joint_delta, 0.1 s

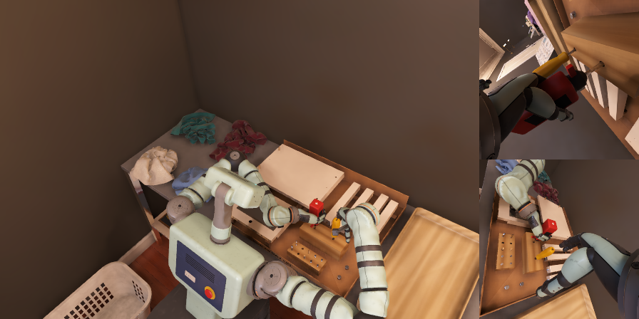R joints 133 117 -78 123 154 -92 23, 404 -300 300, 0 0 -100, 70 71 0, 81, tips 13 -11 103, 17 89 104, 4 90 105. L joints 116 27 -88 117 35 -86 48, 516 -146 164, 96 0 -28, 0 100 0, 17, tips 11 -17 107, 19 -52 102, 4 -41 98. Torso joints 110. Base. Camera -333 -604 1373, 50 52 -69, 65 -75 -9

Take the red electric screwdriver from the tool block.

R500500499501499501500500t500499500i500501500m500500500 L523514521505535507482484t500479497i498521491m501513491 B500500500
